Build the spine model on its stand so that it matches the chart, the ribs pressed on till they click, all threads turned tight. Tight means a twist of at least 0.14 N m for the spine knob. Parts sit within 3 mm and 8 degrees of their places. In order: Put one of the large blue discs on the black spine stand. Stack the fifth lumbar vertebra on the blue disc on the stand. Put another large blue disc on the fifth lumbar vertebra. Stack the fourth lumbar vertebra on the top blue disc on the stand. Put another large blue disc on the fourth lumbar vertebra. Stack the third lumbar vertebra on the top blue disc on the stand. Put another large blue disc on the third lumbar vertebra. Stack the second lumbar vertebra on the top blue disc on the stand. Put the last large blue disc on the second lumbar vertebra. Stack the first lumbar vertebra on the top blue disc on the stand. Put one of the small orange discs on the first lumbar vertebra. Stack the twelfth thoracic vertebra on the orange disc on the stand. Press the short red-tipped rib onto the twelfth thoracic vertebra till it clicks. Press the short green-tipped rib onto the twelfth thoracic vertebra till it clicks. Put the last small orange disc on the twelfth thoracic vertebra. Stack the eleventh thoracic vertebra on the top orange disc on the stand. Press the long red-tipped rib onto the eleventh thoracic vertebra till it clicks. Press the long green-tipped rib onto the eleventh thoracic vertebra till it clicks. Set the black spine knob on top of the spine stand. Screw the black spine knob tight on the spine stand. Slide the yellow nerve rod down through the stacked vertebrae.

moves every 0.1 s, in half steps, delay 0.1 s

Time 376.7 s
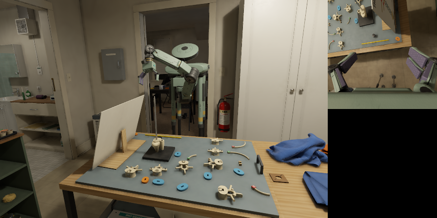C513 R474534577497589455410518540120e553526606

B514500500
hold
hold
hold
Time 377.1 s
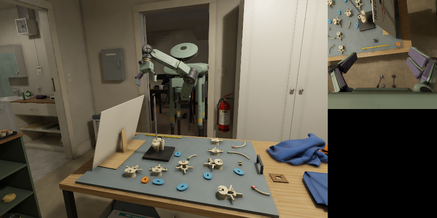C513 R472534570497589455410518540120e551526599

hold
hold
hold
B499500500
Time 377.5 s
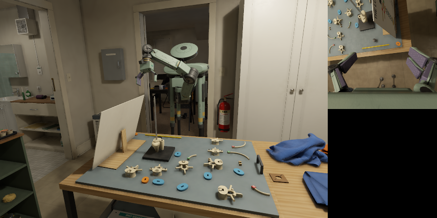C513 R472534570497589454410518540120e551526599

B493500500
B479500500
B463500500
B450500500
